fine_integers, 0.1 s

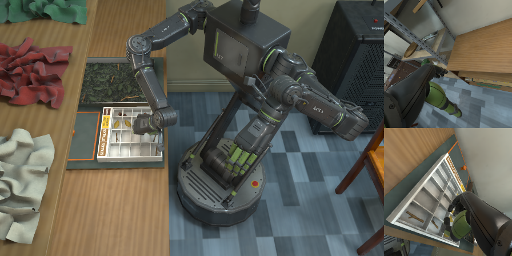R 457 -76 58, -40 -24 -88, 68 -73 -11, 6, tips 18 32 106, 18 63 108, 6 43 74, -10 40 66, -22 39 59. L 463 375 384, 0 0 -100, -100 0 0, 96, tips 15 12 123, 21 -106 124, 4 -106 125, -13 -107 122, -28 -104 102. Base. Camera 1019 697 1231, -47 -44 -77, -72 69 5
45676,-7552,5780,27615,11258,-7342,611,1759,3180,10609,1780,6255,10775,630,4326,7369,-968,3987,6591,-2150,3892,5945,46293,37539,38396,22202,-22188,-35,9600,1507,1198,12309,2108,-10566,12424,399,-10620,12530,-1253,-10689,12155,-2814,-10438,10222,0,0,0

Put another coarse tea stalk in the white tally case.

44796,-12560,5850,27710,11576,-6569,635,1761,3167,10607,1845,6264,10772,626,4341,7396,-971,3978,6591,-2090,3945,5910,46280,37553,38431,22208,-22193,-54,9600,1507,1198,12309,2108,-10566,12424,399,-10620,12530,-1253,-10689,12155,-2814,-10438,10222,0,19,-1
